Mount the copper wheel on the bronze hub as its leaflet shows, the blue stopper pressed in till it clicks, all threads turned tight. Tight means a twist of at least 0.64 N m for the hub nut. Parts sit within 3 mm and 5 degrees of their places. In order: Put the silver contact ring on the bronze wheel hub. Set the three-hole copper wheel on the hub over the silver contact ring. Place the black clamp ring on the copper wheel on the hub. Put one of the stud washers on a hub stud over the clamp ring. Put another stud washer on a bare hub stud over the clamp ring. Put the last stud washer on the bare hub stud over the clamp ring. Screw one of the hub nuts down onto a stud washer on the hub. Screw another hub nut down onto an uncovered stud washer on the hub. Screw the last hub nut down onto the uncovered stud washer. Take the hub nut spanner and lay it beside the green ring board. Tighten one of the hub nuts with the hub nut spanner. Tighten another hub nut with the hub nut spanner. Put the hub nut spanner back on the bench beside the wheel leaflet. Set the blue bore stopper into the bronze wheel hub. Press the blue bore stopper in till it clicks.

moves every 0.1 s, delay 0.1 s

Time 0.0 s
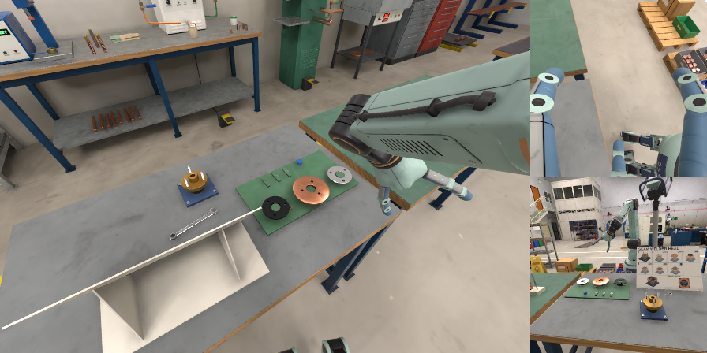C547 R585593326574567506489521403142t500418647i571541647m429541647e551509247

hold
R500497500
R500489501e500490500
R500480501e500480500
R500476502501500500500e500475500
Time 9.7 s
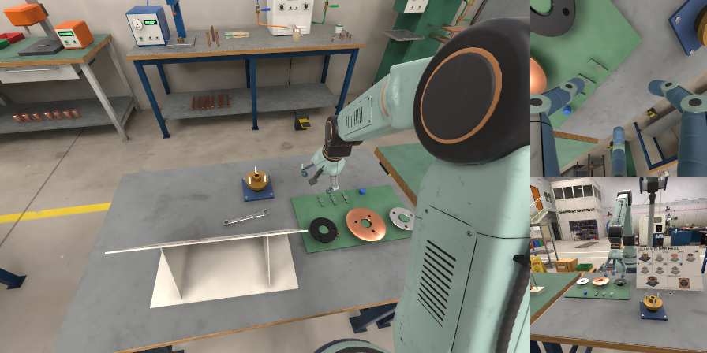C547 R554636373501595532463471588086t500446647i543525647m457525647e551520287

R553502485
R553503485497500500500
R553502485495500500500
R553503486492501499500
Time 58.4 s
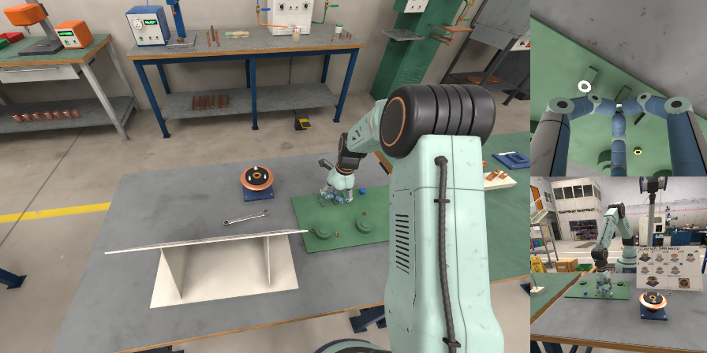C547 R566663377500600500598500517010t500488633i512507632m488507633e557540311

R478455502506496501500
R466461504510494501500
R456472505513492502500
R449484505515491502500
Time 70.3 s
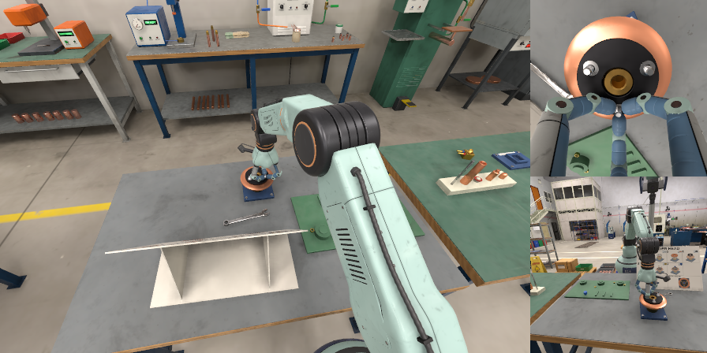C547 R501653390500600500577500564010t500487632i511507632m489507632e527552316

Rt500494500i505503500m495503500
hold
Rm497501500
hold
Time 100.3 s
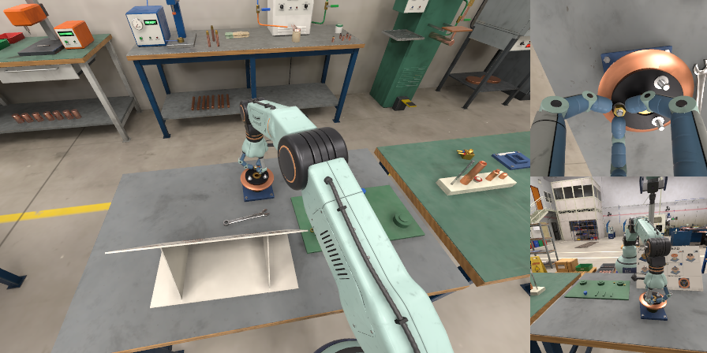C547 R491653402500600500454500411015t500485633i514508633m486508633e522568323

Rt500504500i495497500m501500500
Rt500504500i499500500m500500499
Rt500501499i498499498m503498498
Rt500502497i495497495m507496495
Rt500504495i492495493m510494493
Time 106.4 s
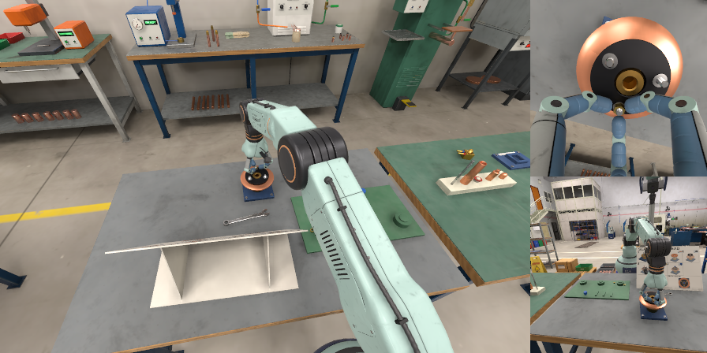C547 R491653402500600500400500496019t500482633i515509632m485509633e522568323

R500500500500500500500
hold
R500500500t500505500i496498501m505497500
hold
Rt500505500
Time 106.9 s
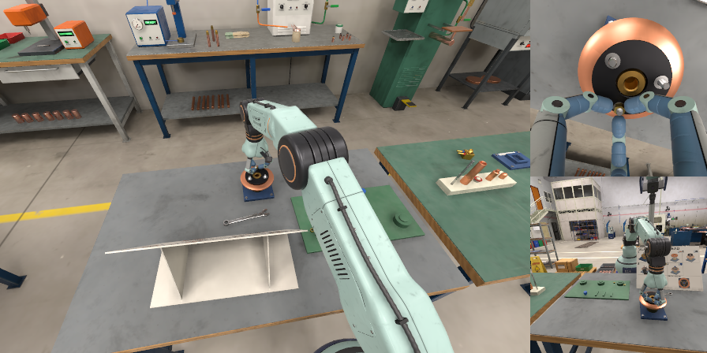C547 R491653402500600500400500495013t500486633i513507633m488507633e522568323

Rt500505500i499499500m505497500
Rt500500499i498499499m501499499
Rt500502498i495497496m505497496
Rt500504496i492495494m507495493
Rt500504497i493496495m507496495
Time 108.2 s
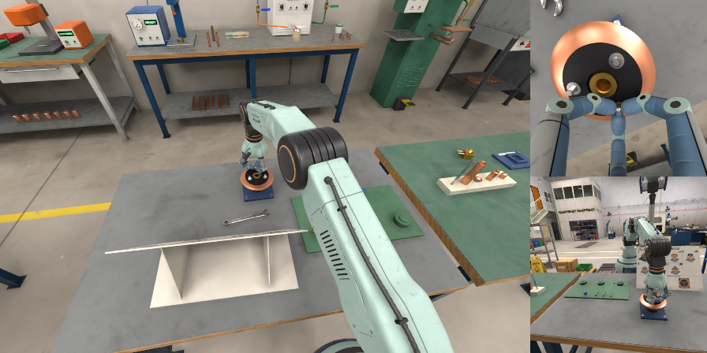C547 R491653401500600500459500591008t500488632i511506632m490506632e522568323

R500500500500555500500
R500500500500556500500
R500500500500556500500
R500500500500556500500
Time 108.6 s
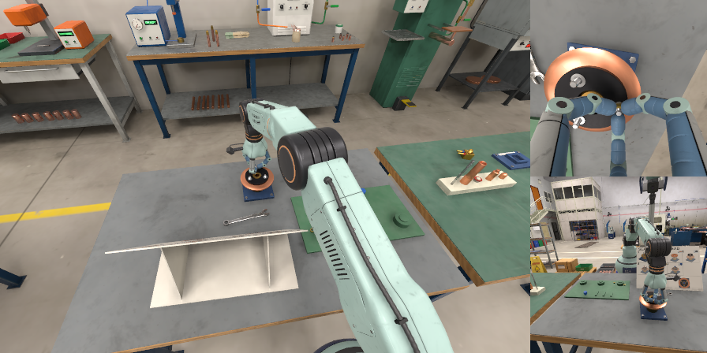C547 R491653401500600500541500591008t500488632i511506632m490505632e521569323

R500500500501555501500
R501500500501555500500
R501500501500555500500
R500500501500556501500
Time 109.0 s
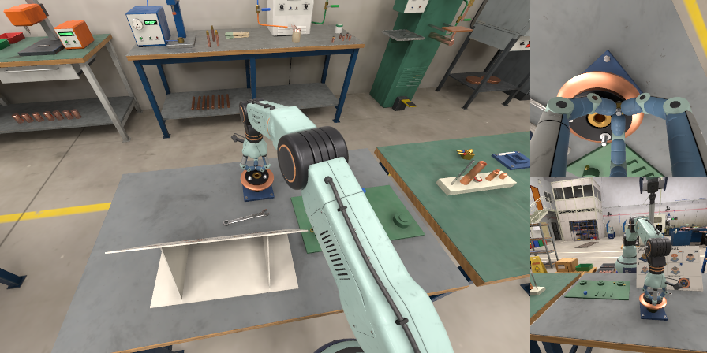C547 R491653401500600500595500531008t500488632i510506632m489505632e522568323

R500500500500556501500
R500500500500556500500
R501501501500552500500
R501501501500533500500
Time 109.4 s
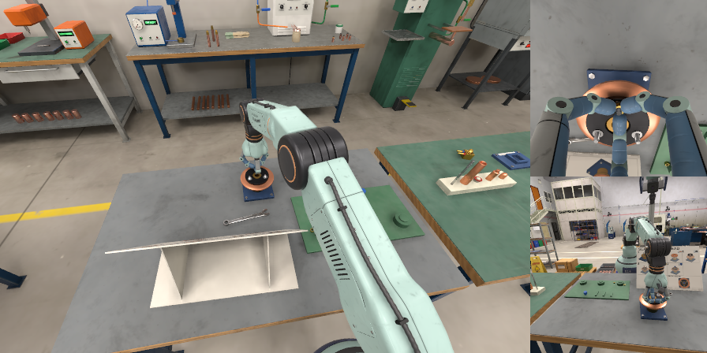C547 R491653402500600500587500451009t500488632i512504633m490509633e522568323

hold
R501501500500502500500i490499494m507491493
hold
hold
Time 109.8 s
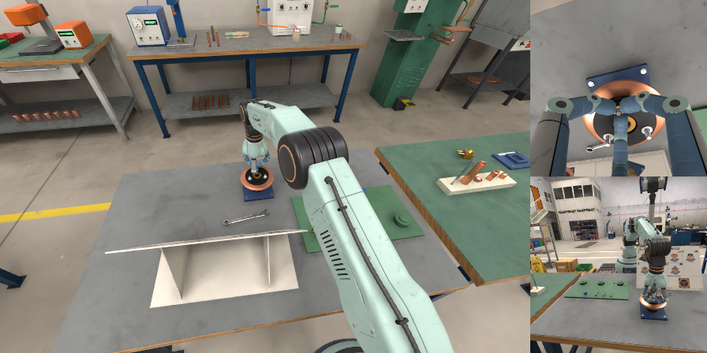C547 R491653401500600500582500442009t500487632i512504633m490509633e522568323

Rt500505497i492499496m506493495
Rt500502499i497499499m502498498
Rt500499500i501500500m499501500
Rt500497500i503501500m497502500
Rt500495500i505503500m496503500
R500501500t500494500i505505500m494502500
Ri503504500m496500500
Rt500498500
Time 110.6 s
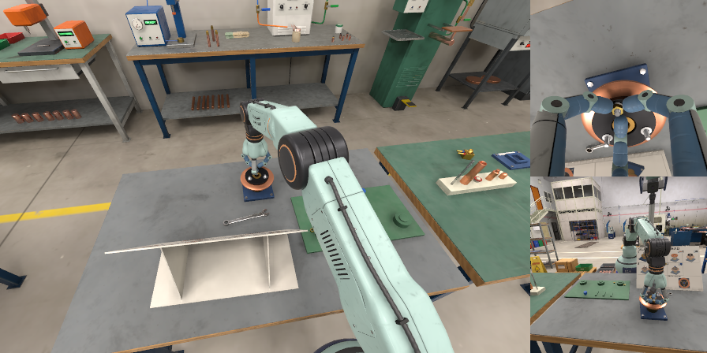C547 R492653401500600500582500442020t500482632i516507632m485511633e522568323

Ri500501500
hold
hold
R500489500500499500500
R502479498501496500500
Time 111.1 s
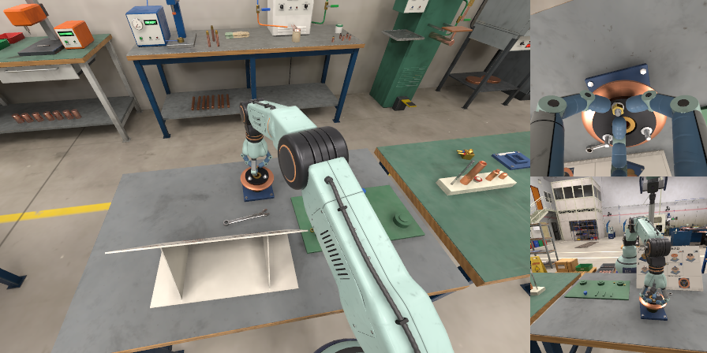C547 R492651401500600500582500443022t500480632i517509632m484510633e522567323

R511477490503485500500
R520481482506472500500
R526487477508463499500
R529494474509458497500
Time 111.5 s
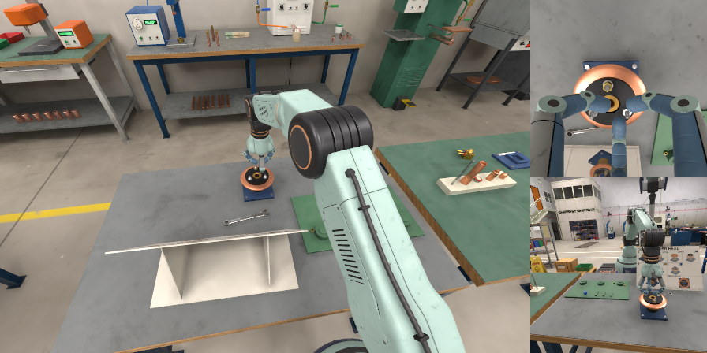C547 R499643395498600508597504477022t500480632i517509632m484510633e527549314

R530497473510456496500
R531498472510456495500
R531498472510456493500
R531498472510455491500
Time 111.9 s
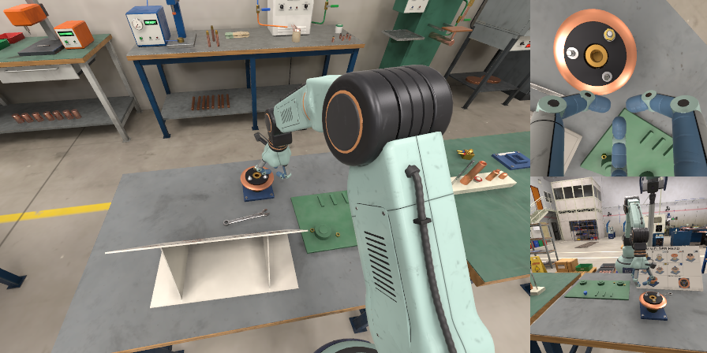C547 R512642384495597523591495542022t500480632i517509632m484510633e536532301

R532499471508455489500
R533500471507455487500
R533500471505453486500
R533500471502453485500
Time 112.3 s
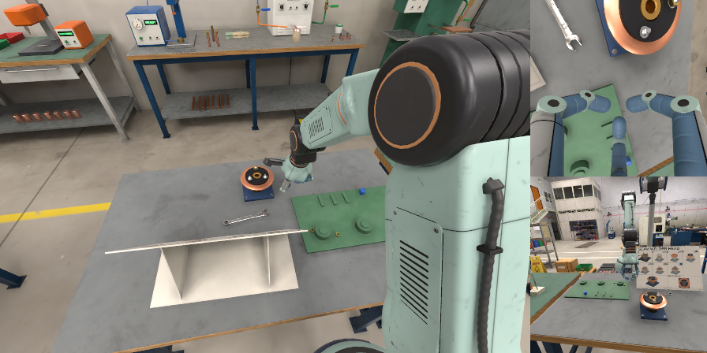C547 R527642371493595530540475588022t500480632i517509632m484510633e543523290

R533501472500454485500
R532501473498454485500
R532501473495454486500
R531502474493455487500
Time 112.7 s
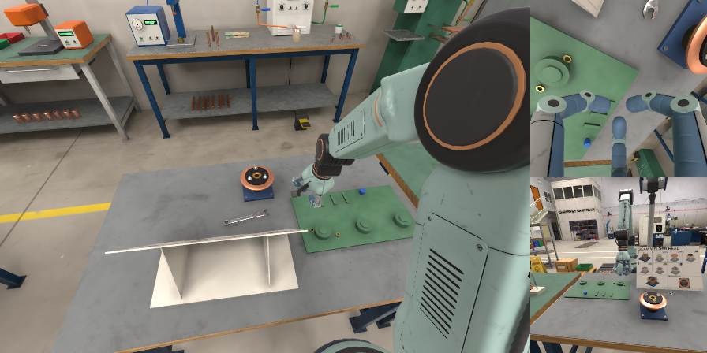C547 R541642359494597524469475592022t500480632i517509632m484510633e548519284

R530503475492456488500
R530503475491456490500
R530507475491456492500
R529514475491457493500
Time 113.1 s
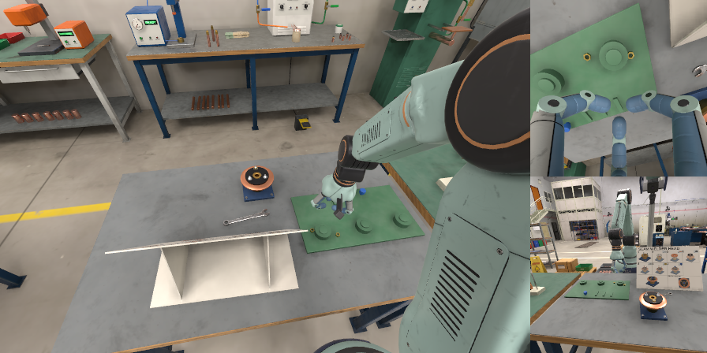C547 R554644347497599510416492553022t500480632i517509632m484510633e552518282

R525526479492463495500
R520535484493470497500
R512534491496482498500
R504525496499493499500
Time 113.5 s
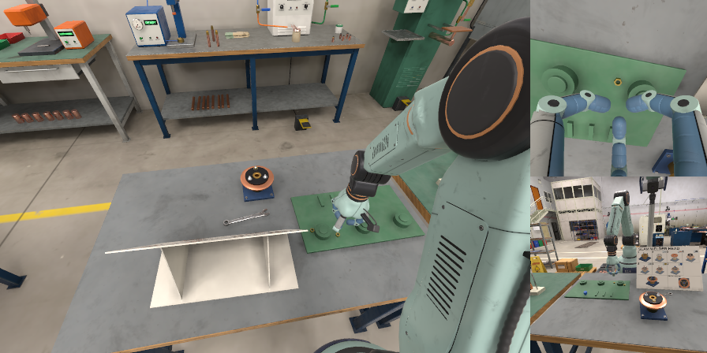C547 R563657340499600500401499513022t500480632i517509632m484510633e555523291

R501513498
R500504500500500499500
hold
hold
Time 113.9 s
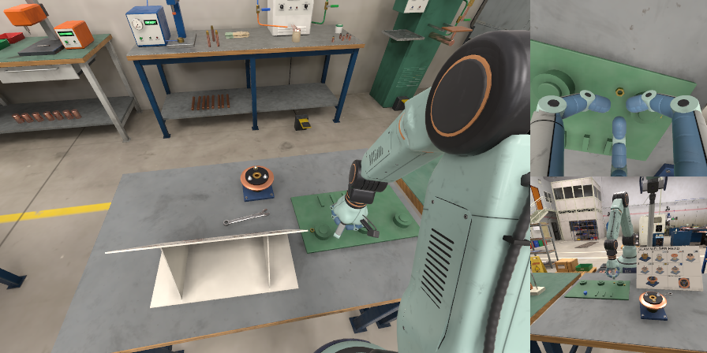C547 R563660340500600500401500511022t500480632i517509632m484510633e556524293

R500508500500504500500
R499516499500508500500
R499520499500509500500
R499519500500508500500
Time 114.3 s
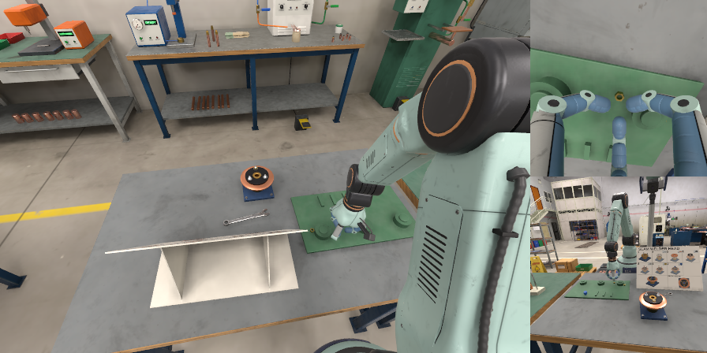C547 R563666339500600500402500520022t500480632i517509632m484510633e556527298

R499517499500505500500
R499513500500502500500
R500507500
hold
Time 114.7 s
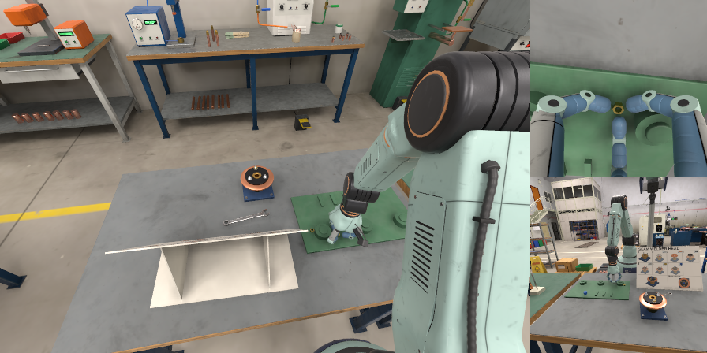C547 R563671339500600500403500525022t500480632i517509632m484510633e556531302

hold
Rt500505500i496498500m504496500
hold
Ri496498500m504497499
Rt500504500i496498500m505497499
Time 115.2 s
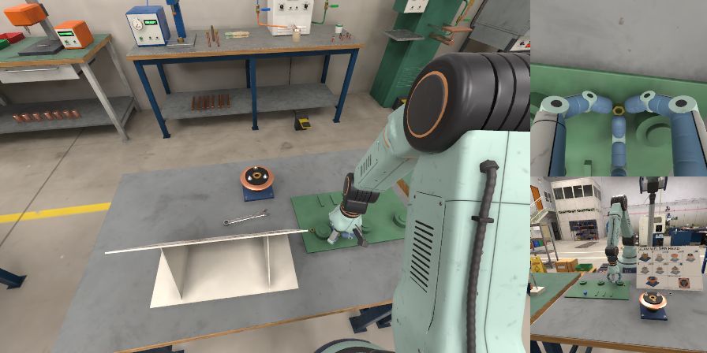C547 R563671339500600500403500525014t500485632i514508633m487507633e556531302

Ri496498500m505498500
Rt500504500i496498500m504498500
Rt500500499i498499498m501499498
Rt500502498i496498496m504498496
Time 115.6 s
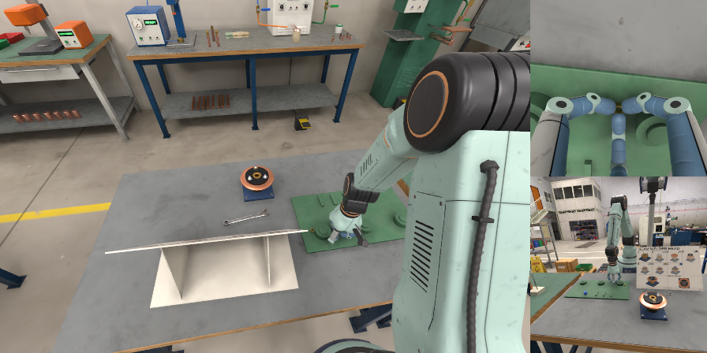C547 R563671339500600500403500525009t500487633i511506633m490506633e556531302

Rt500503497i494497495m506497495
hold
hold
R500489500t500501499i497498498m503498498
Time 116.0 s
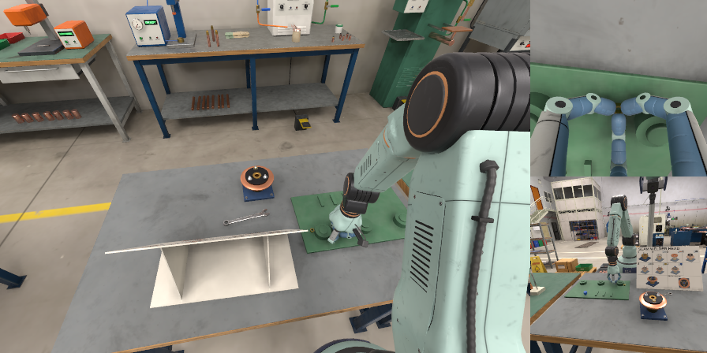C547 R563671339500600500403500525008t500487632i511506632m490506632e556531302

R499476500
R497464501501498500500
R494456504502495500500t500502499
R485455509504488501500
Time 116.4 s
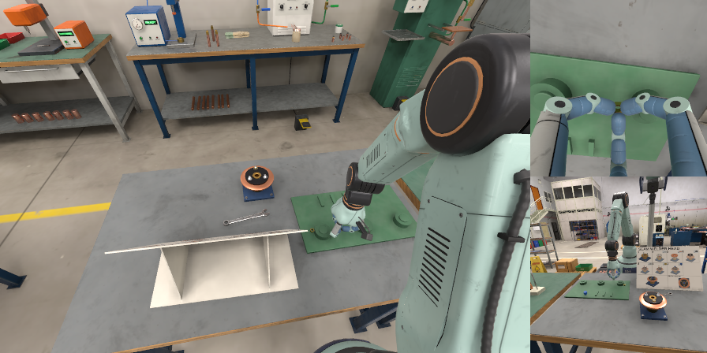C547 R561657340500600502402500521008t500487632i511505632m491505632e554522291

R475459515507481501500i496498498
R466469522510475500500t500503498m504497497
R460481525511470499500i496498497
R457490527512468498500
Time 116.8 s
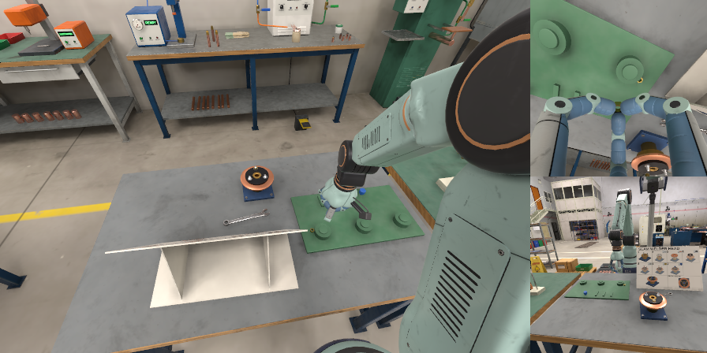C547 R547643349497599515401500485008t500487632i510505632m491505632e550517281

R455496528513467497500
R454498528511466495500
R454499528508467493500
R454500530504467492500
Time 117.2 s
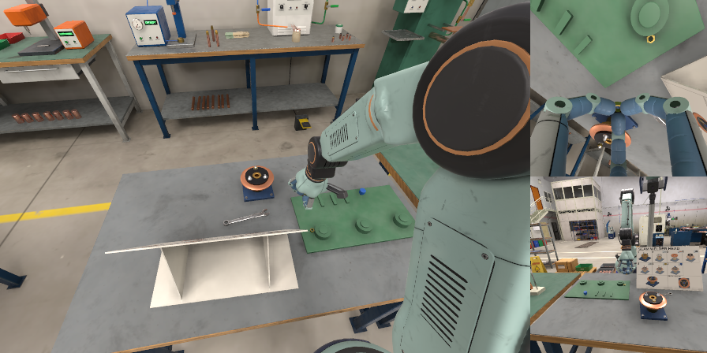C547 R528641361494596527421512440008t500487632i510505632m491505632e543519284

R454502530501467491500
R454502530497467491500
R454502530493467491500
R455503530491467491500
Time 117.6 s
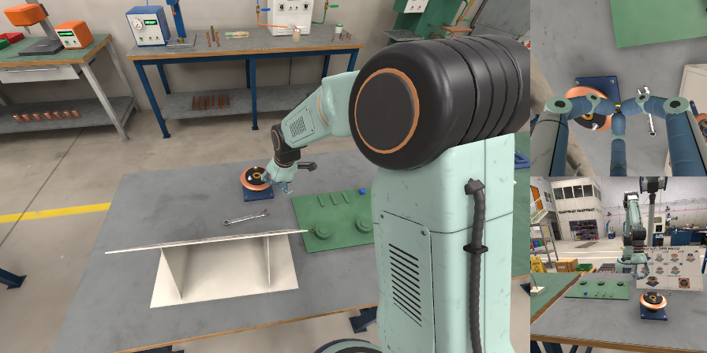C547 R507642374495598520463517409008t500487632i510505632m491505632e534529297

R456504530490467493500
R458504528489468495500
R462505525490471496500
R475510517494482498500
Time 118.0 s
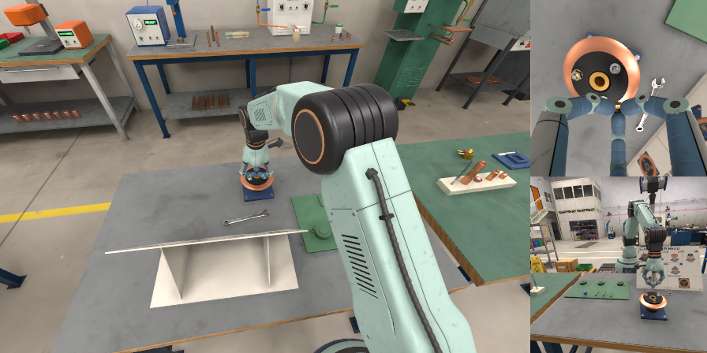C547 R489644386500600502511502401008t500487632i510505632m491505632e522548311

R489514508498492500500
R498509502
R500503500
hold
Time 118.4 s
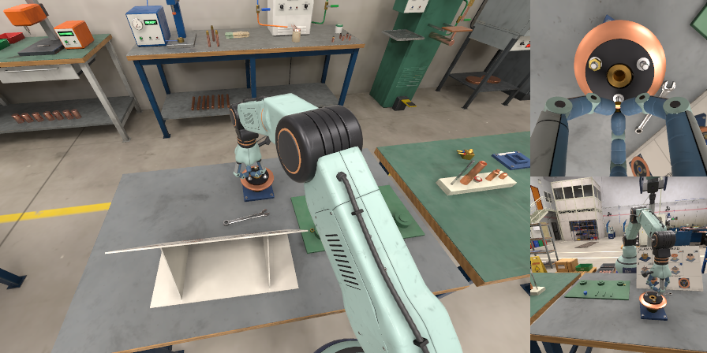C547 R486648388500600500518500402008t500487632i510505632m491505632e520553314

R500500500500500500500
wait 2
R500502500
R500505499
R500506499
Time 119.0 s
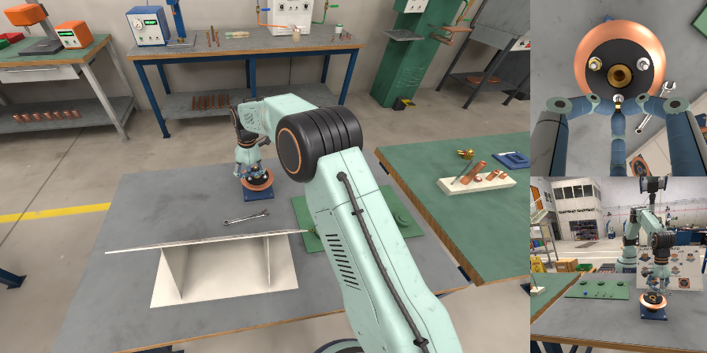C547 R486648388500600500518500402008t500487632i510505632m491505632e520553315

R500506500
hold
Rt500504498i497497498m504496497
hold
